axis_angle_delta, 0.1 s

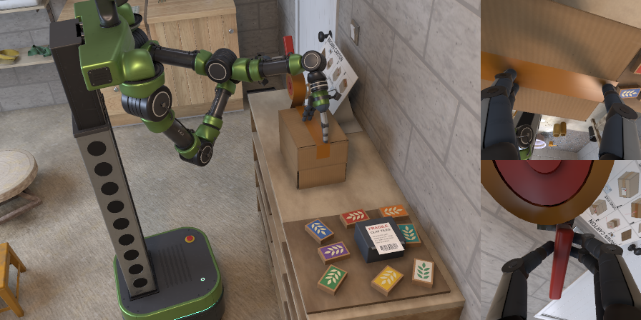R 662 6 341, 99 -11 -8, 2 71 -70, 17, tips 0 -16 145, 12 20 147, -12 15 146. L 644 -265 207, -10 1 -100, 2 -100 -1, 126, tips 0 75 145, 12 -74 147, -12 -74 147. Base. Camera 25 -1567 1193, 19 77 -61, 95 -30 -8

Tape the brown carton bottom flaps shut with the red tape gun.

right position: 0.3 2.6 0.2; rotation: -1.00 0.04 0.00 2.2; gripper: 0.1; thumb: 0.0 1.7 -0.7; index: 0.0 -2.4 -1.1; middle: 0.0 -1.5 -0.6
left position: -0.1 0.2 -0.5; rotation: 0.70 0.67 -0.23 0.4; gripper: 11.7; thumb: 0.0 -0.3 0.1; index: 0.0 0.3 0.1; middle: 0.0 0.0 0.0
base: 0.0 0.0 0.0
